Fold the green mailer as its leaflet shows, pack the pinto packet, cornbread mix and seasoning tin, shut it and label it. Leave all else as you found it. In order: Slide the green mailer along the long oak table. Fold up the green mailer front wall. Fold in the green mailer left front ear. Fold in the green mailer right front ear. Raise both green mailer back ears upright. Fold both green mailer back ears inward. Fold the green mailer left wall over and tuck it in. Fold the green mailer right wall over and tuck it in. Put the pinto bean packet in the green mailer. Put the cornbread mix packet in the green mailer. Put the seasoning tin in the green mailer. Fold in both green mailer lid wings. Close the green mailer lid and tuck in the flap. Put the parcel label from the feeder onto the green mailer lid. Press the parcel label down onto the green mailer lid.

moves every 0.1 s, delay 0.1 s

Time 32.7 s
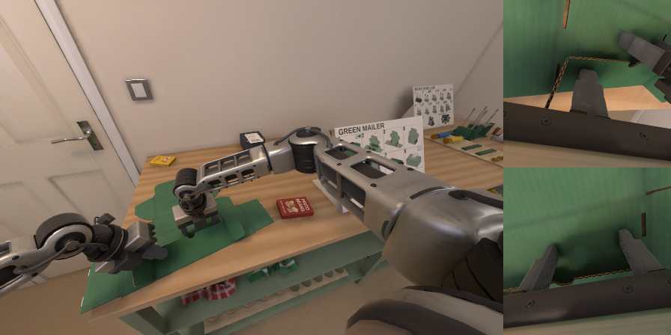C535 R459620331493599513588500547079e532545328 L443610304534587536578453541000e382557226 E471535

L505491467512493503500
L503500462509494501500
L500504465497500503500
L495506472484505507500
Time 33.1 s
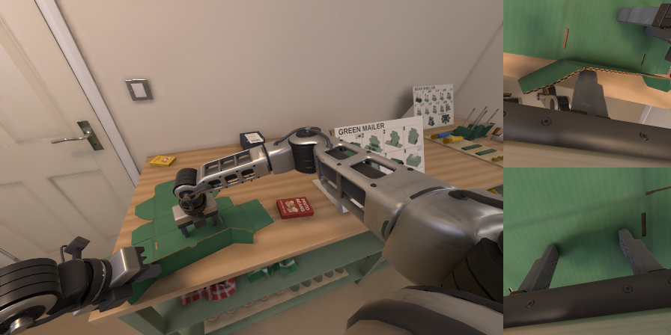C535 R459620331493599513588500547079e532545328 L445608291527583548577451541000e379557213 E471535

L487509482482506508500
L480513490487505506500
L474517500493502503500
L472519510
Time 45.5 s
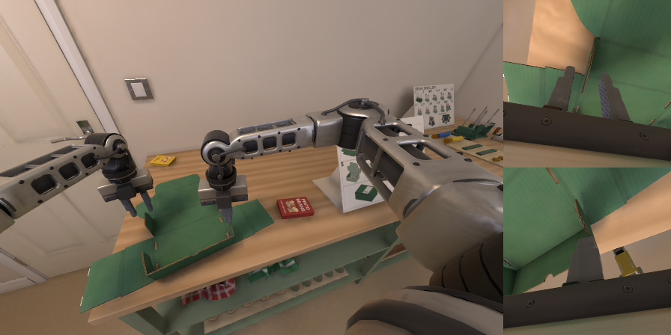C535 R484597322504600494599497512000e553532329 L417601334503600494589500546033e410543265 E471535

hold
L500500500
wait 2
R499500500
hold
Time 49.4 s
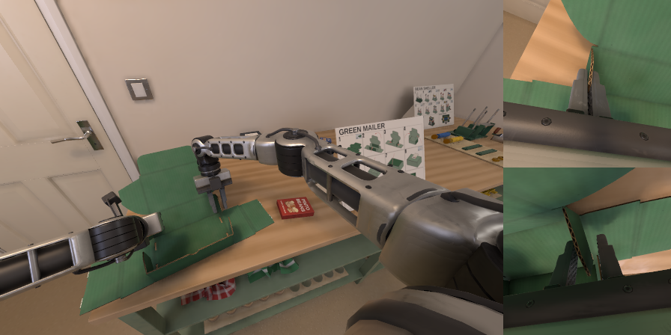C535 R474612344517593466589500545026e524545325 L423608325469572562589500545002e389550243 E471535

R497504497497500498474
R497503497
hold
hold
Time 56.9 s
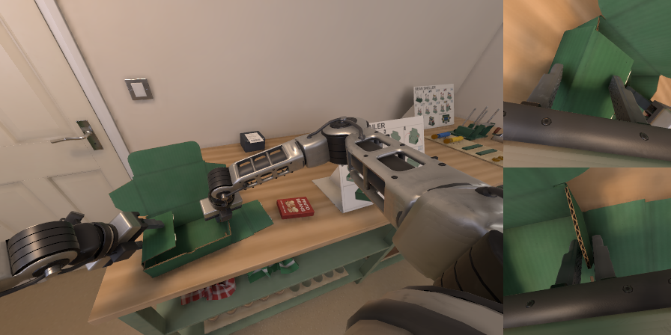C535 R475615339486595528589500545016e551538329 L432603316515578560568447551061e380544227 E471535

R506463489499501500510 Le500497501
R505471492498511500500
R503483496496522501516
R502492498494528502500
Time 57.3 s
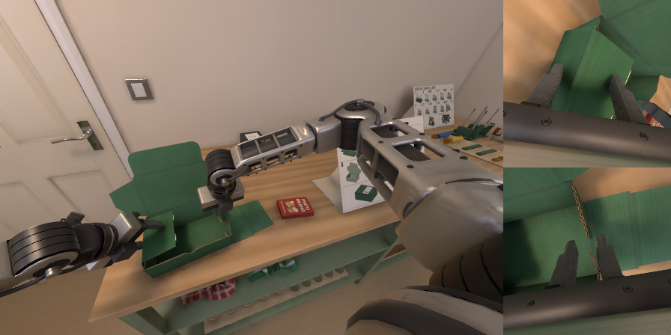C535 R477602335488596527594502534038e552531329 L432603316515578561568447551061e380544228 E471535

R501496499493532502513
R501498499493533502500
R501498499493534503512
R501498499493534503500
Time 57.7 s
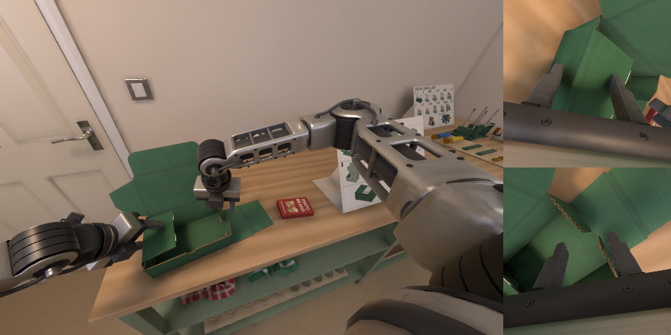C535 R478599334497598520599506486063e550533330 L432603316515578560568447551061e380544228 E471535

R500498499493533502513
R500497499493533502500
R500497499493534502513
R500497499493533503500
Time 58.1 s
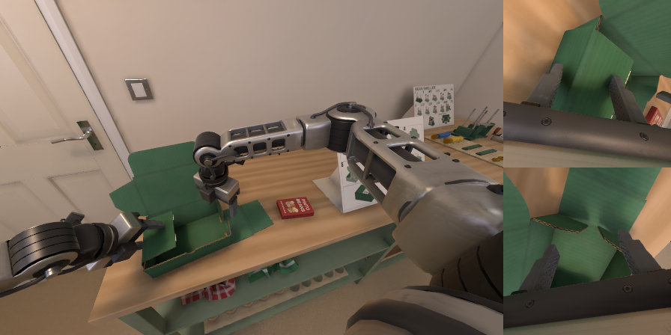C535 R478598334501599510578505438089e549534330 L432604316515578560568447551061e380544228 E471535

R500498499494530503505
R500498500495524502500
R500499500496517501500
R500499500498509500500
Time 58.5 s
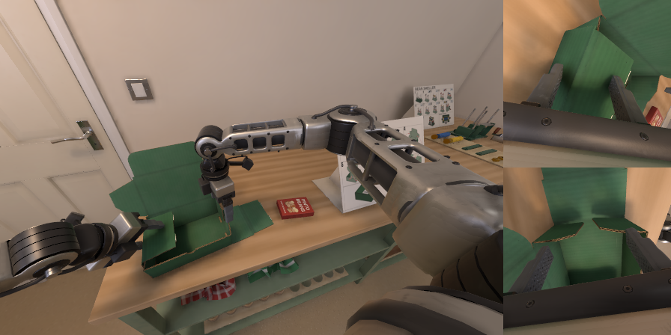C535 R478597334500600501546501411095e550535330 L432604316515578560568447551061e380544228 E471535

hold
R499500500
hold
R500502501500500500509
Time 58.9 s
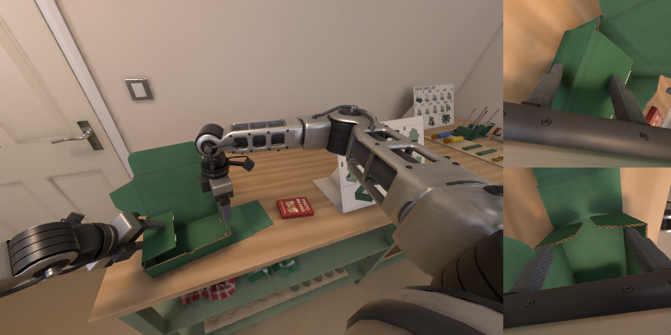C535 R478597333500600500542500409095e549535330 L432604316515578560568447551061e380544228 E471535

R500508501
R501514501
R501517501e499503500
R500517501e498503500
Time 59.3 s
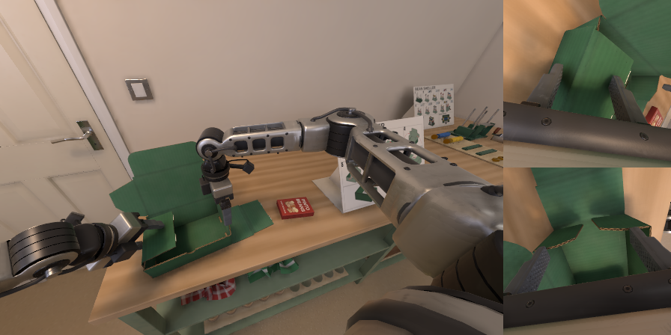C535 R478601334500600500541500409104e549537330 L432604316515578560568447551061e380544228 E471535

R500510500e499503500
R501510499500499500490e499504500
Re500505500
hold
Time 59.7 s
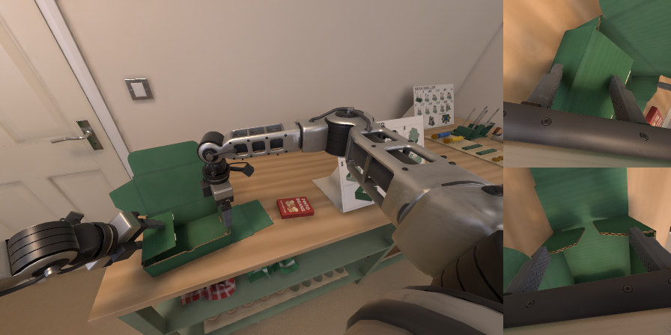C535 R477602335499600501542501409092e549536330 L432603316515578560568447551060e380544228 E471535

R502509498499500499500
R502510498499500499490
hold
R502509499499500499492
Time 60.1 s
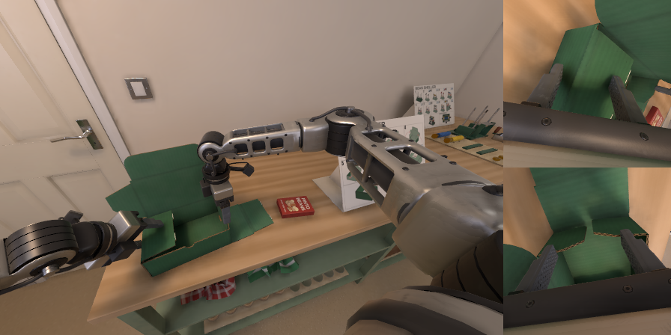C535 R477602335499600501542501409081e549536330 L432602316515578560568448551060e379543228 E471535

R502510499
hold
R502510499
hold
hold
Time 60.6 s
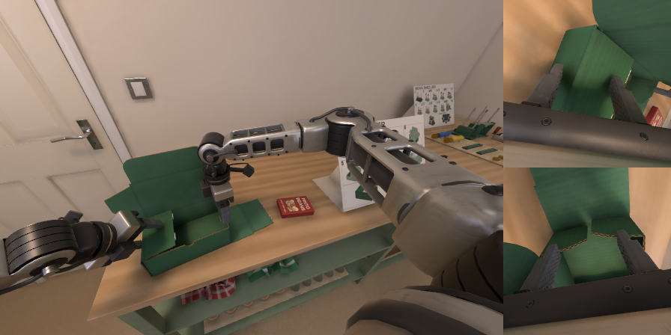C535 R477602335499600501542502409073e549536330 L432602316515578560568448551060e379543228 E471535

L498506510495510517496
L496511516490519532489
L498515508489514529500
R501510499 L501520497491505520493
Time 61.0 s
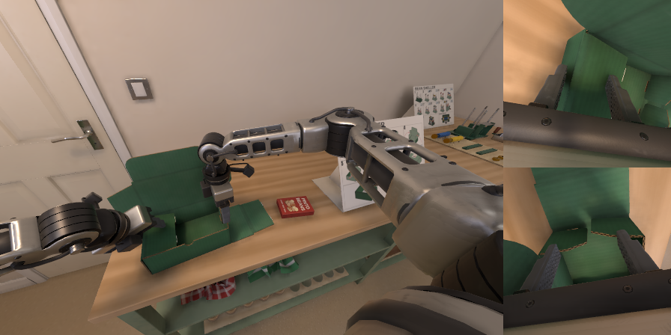C535 R477602334499600501542501409073e549536330 L431605319498586551588478541050e385539240 E471535

L501519494493501514500
L500521497494500511497
L498520499496500508500
L498517500497500505500
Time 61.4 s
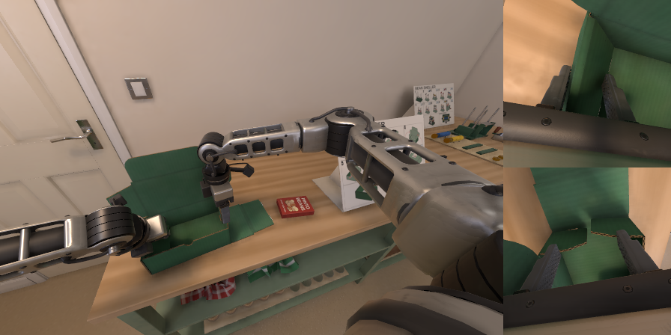C535 R477602334499600501542501409073e549536330 L431613317482588544591498541042e390540248 E471535

L498510501
L498504501499500501496
L497501499500500500500
L495500498500500500490
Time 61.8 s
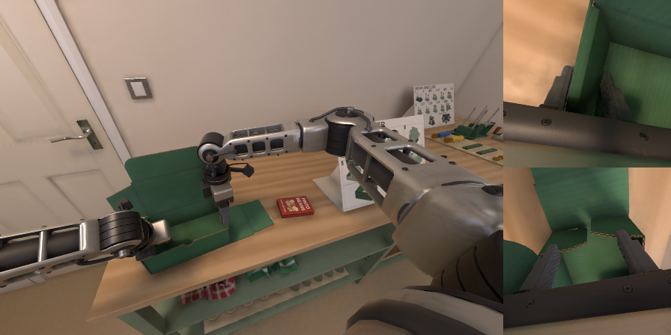C535 R477602334499600501542501409073e549536330 L430615317481588543591500541038e391541249 E471535

L494500498
L493500498500499500490
L492499498500499500490
L492500498499499501490
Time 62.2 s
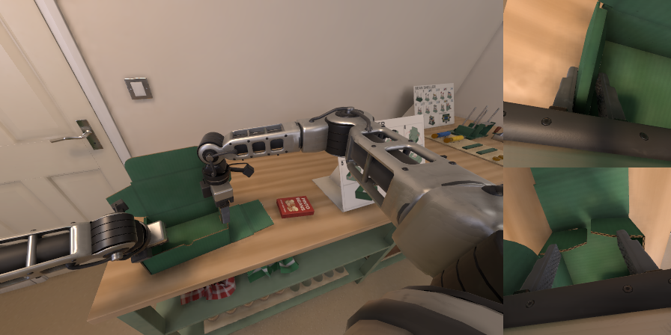C535 R477602334499600501542501409073e549536330 L429615316482588544591498541023e389541246 E471535

R502510500 L493500499499499502490
L495500499499500502491
R502510500499500499500
L497502500499499501500
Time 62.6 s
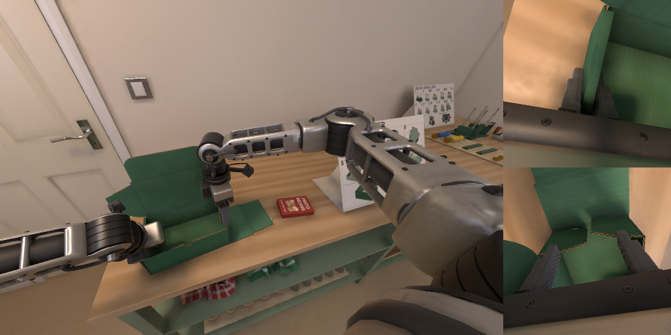C535 R477602334499600501542501409073e549536330 L428615315481588543591499541013e388541246 E471535

L498506500
L498511500499499501497
L498516500499499500505
L498519500
hold
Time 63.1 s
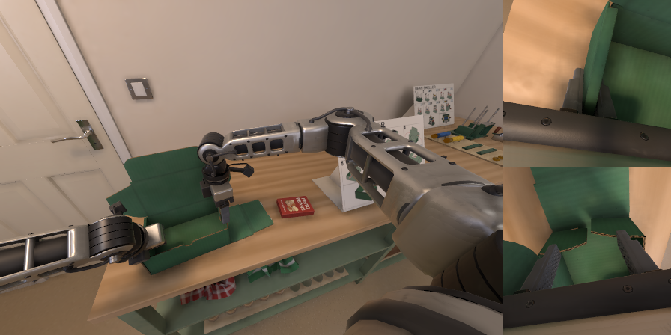C535 R477602335499600501542501409073e549536330 L427617316481588543591499541011e389542247 E471535

L499515501499499500490
hold
L499515501
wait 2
L499502502500500500500
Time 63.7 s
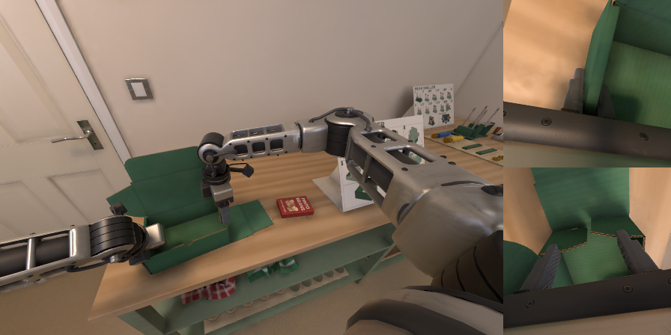C535 R477602335499600501542501409073e549536330 L427617316481588543591499541010e389542247 E471535

hold
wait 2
L500501501500500500500
hold
hold
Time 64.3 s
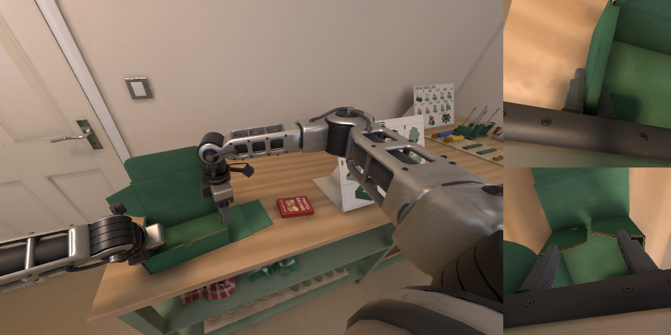C535 R477602334499600501542501409073e549536330 L427617315481589542591500541009e389542246 E471535

hold
L500501501500500500510
hold
L500503501
L499513501500499500500
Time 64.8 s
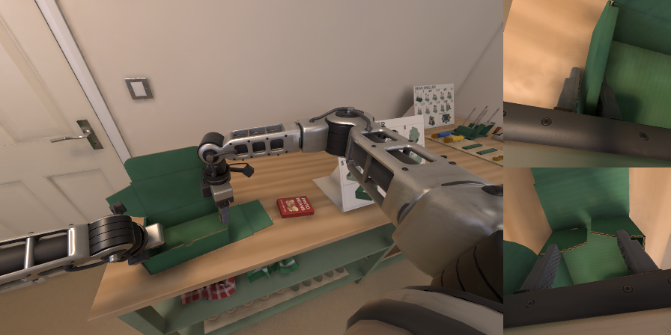C535 R477602334499600501542501409073e549536330 L428616315481589542591500541019e389542246 E471535

L499520501
L499520501500499501490
L498519501501499501481
hold
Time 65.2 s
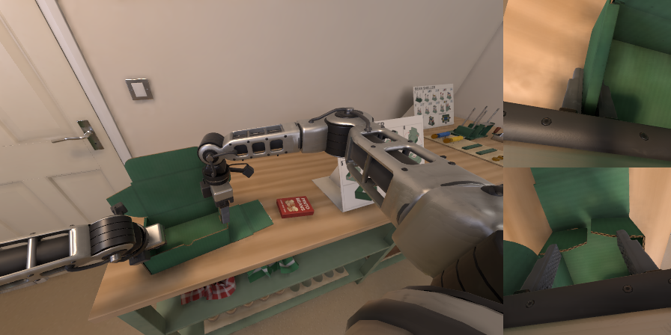C535 R477602335499600501542501409073e548536331 L427617316482589542591499541011e389542247 E471535

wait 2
L498506501501499502508
L498495501501499502490
L498493501
L498494502
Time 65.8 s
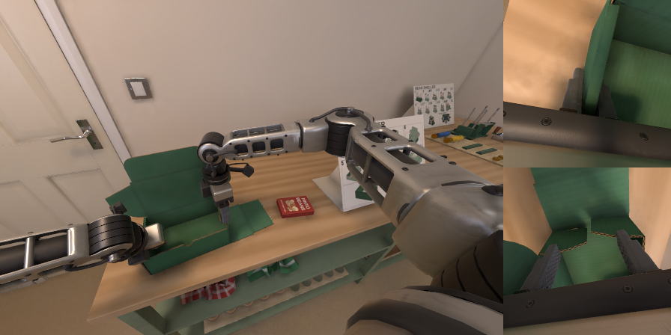C535 R477602334499600501542501409073e549536330 L428616315481589541591500541010e389541246 E471536

hold
L499498503503499499497
hold
hold
L499503503503500500507
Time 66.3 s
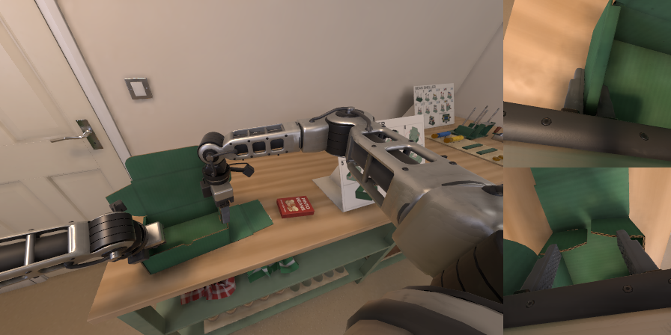C535 R477602334499600501542501409073e549536330 L428616315480589541591501541009e389541247 E471535

L499509503
L499512502
L499515501
L499519501
